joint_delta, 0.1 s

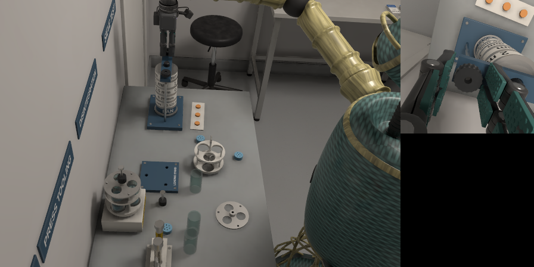R joints 112 39 83 85 106 99 -161, 821 -208 1052, 0 0 -100, -46 89 0, 39. Torso joints 498. Camera 187 951 1868, 28 -68 -68, -90 -44 7

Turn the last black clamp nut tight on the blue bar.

R501499498501499502503461
